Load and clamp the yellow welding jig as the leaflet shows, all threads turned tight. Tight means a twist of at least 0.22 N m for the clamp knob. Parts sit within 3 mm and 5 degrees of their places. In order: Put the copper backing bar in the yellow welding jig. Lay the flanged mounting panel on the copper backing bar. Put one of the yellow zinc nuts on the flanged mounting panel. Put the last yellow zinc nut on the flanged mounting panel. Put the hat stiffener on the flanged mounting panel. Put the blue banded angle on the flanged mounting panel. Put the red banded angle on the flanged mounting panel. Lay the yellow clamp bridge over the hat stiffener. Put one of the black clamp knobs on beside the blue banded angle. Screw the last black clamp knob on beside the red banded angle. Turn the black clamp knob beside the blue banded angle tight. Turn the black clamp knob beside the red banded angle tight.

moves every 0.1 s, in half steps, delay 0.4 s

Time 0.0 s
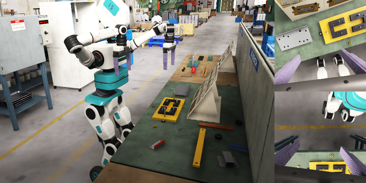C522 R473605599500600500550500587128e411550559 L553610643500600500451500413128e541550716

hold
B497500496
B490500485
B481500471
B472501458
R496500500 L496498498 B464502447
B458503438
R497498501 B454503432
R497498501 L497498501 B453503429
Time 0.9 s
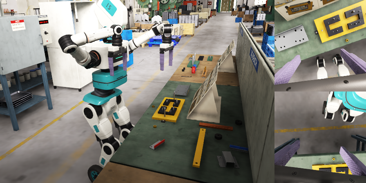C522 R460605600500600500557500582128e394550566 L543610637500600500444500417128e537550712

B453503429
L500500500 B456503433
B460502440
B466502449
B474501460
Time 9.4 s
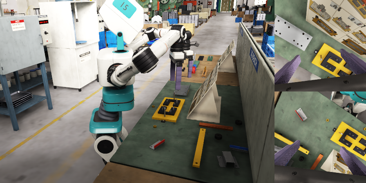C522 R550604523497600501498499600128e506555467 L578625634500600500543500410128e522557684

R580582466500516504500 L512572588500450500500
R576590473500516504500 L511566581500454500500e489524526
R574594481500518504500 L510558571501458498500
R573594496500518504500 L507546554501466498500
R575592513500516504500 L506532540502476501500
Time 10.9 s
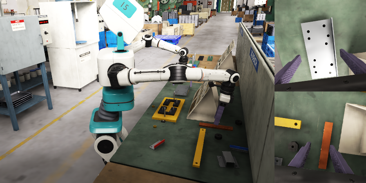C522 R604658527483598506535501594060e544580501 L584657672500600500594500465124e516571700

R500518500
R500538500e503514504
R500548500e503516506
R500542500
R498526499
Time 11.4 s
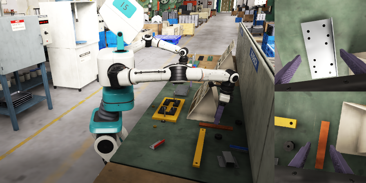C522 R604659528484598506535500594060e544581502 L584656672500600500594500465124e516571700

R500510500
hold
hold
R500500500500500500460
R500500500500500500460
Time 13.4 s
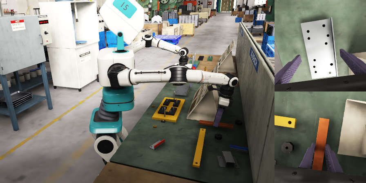C522 R603660525484599506535500594030e542578497 L584657672500600500594500465124e516571700

R397444493495544504500e422472426
R399446523497546505500e435490443
R407448550497546505500e454490464
R417454574496548507500e475482487
R429462589496548507500e494472506
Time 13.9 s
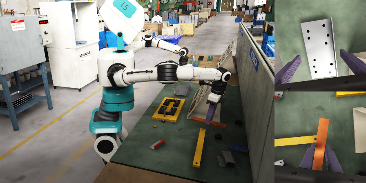C522 R582647510486599507563503578030e522569472 L584657672500600500594500465124e516571700

R443472601497548505500e512466524
R456480612499546506500e527464539
R468486619501544507500e539462555
R478490622500542504500e544462567
R482496622500540504500e545464576
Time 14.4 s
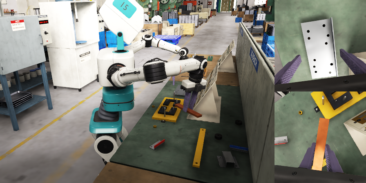C522 R559636528486599510591508541030e516563469 L584656672500600500594500465124e516571700

R484500623500538504500e544468583
R487508622502538505500e543474589
R486520619502538505500e539480592
R486536615503538504500e538490595
R487550604503534504500e533502590
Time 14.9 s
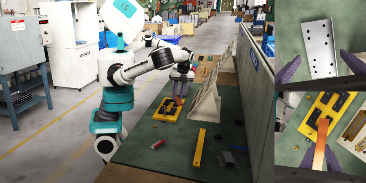C522 R552634560487598514599513502030e527553488 L584657672500600500594500465124e516571700

R492568570503524504500e529518568
R497578535502512501500
R500568513
R500550504502502501500
R499526502
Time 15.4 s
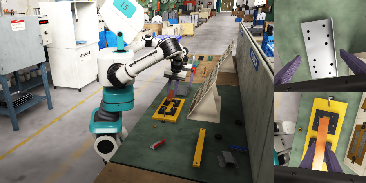C522 R548645589488598518593517469030e537552511 L584657672500600500594500465124e516571700

R499506502
hold
hold
R499504502
R499510502
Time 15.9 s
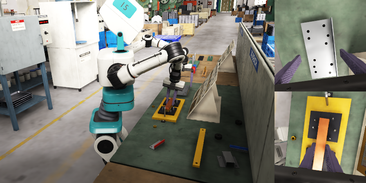C522 R548659592488597519592518465030e541557514 L584657672500600500594500465124e516571700

R501506503
R502500505
R502500505504500497500
R501500503506500497500
R504498500505500498500
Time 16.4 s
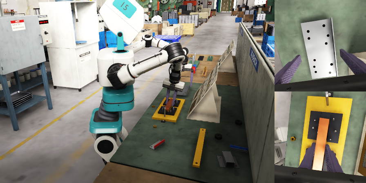C522 R548661592488597519592518465030e541558515 L584657672500600500594500465124e516571700

R508498498504500497500
R508500498499500493500
R503502499496500486500
R500508500493500480500
R498510499493500480500
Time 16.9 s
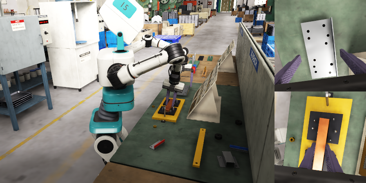C522 R549661592490597522592517466030e541559514 L584657672500600500594500465124e516571700

R498506499496500486500
R498504499498500495500e492484523
R498500499498500499500e495492513
Re499498506
hold
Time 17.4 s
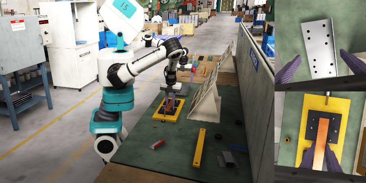C522 R549664592504598517594502465030e538551522 L584657672500600500594500465124e516571700

hold
R500502500500500500512 L500520500
L500540500
L502548501
L502544501498498499460
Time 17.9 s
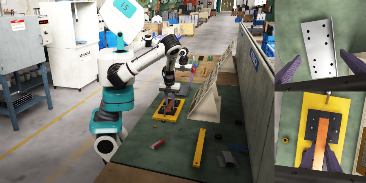C522 R549664592506598516594500465030e538550524 L584657672500600500594500465124e516571700

L500528500500500500460
L500510500500500500460
L500502500500500500460
L500500500500500500460
L500500500500500500490
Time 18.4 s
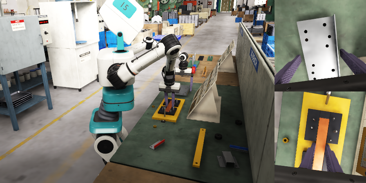C522 R549664592506598516594500465030e538550524 L584667672500600500594500466124e518575700

L500500500500500500490
L500500500500500500490
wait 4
R500486500 L500492500
R498470499 L498480499
R498458490498502499500 L498458490
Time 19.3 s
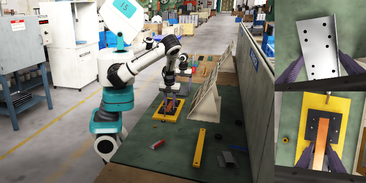C522 R549665592506598516594500465042e538550524 L584667672500600500594500465102e518576699

R498452478498508499500 L496442478e493466496
R498450453497518501500 L489430453
R496454427495526504490 L482426431
R496460410494532503500 L476432417
R497468401494534503500e460486417 L472442408
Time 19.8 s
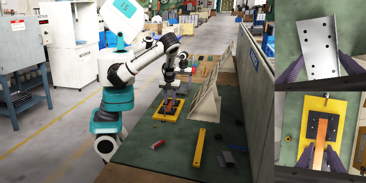C522 R549656590507599516593500462042e535545519 L583660670500600500594500465102e517572699

R496478398493534505500e470516400 L471450403
R495484395493534505500e474542391 L471454398
R496488393494534506500e471556389 L470462395
R496490393494536506500e465568393 L470466395
R496494393493536505500e459576403 L470476395
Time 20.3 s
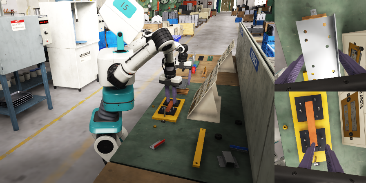C522 R547646566507599509578500437032e524542497 L576644647500600500594500465102e519562693

R496496393493536505500e450572416 L469482393
R496498402494534506500e448566431 L469492393
R494500413494530506500e451554447 L468504394
R496502432494524506500e463538464 L471524398
R499502452495518504500e476528478 L473540406
